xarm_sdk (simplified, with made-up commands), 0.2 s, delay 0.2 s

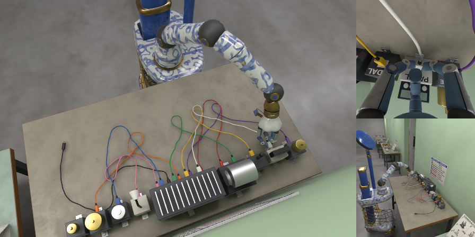R 679 248 42, 56 -7 -82, 35 92 16, 15, tips 0 -6 145, 11 17 140, 17 -10 96. Base. Camera 855 -258 1086, -37 15 -92, 34 94 2
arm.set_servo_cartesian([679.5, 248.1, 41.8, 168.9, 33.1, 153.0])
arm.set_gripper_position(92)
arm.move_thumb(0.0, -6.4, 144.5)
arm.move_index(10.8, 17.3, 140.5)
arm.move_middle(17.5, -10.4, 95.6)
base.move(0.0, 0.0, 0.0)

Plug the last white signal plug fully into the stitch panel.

arm.set_servo_cartesian([689.7, 247.6, 42.5, 168.9, 33.2, 153.0])
arm.set_gripper_position(4)
arm.move_thumb(0.0, 7.1, 136.2)
arm.move_index(-3.1, -2.7, 127.7)
arm.move_middle(17.5, -10.5, 95.4)
